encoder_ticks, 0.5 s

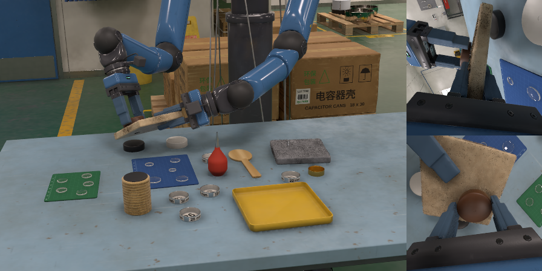R joints 24 15 101 26 -102 96, 558 -323 900, 36 31 -88, 89 -40 23, 59. L joints -29 28 55 75 -53 -19, 562 -248 894, 13 -95 -28, 36 31 -88, 23. Torso joints 667. Base. Camera 2040 -29 1372, -94 -7 -33, -6 100 -3
2319,2224,3192,2340,891,3137,59,1717,2372,2675,2897,1450,1830,23,667,0,0,2048

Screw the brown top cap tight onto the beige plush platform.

2319,2224,3192,2340,894,3850,49,1718,2372,2674,2903,1447,1824,0,667,0,0,2048
